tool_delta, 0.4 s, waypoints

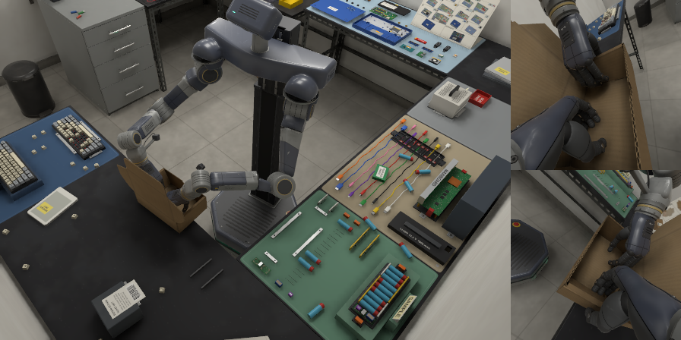R -375 1261 1015, -15 98 13, 73 20 -65, 31, tips 16 26 123, 21 71 124, 4 74 125, -12 81 121, -27 79 109. L -266 1277 913, 2 100 0, 99 -2 -14, 29, tips 15 -25 124, 21 -70 125, 4 -68 125, -13 -68 121, -27 -70 109. Base. Camera 2075, 2 75 66, 100 -3 0

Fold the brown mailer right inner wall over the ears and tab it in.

R499499505502492495480t500514497i500491499m500495500r500498500l500499500 L501506514496500501498t500500500i500505500m500499500r500500500l500501500 B500500500
